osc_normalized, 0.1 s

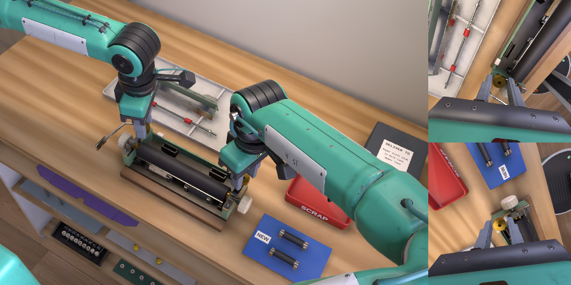R 529 -236 91, -1 0 -100, -96 28 1, 31. L 526 1 90, -1 0 -100, -94 -35 1, 31. Base. Camera 102 -382 812, 52 27 -81, 51 -86 5

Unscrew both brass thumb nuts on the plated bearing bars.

[0.000, 0.000, 0.000, 0.000, 0.000, 0.000, 1.00, 0.000, 0.000, 0.000, 0.000, 0.000, 0.000, 0.94, 0.000, 0.000, 0.000]
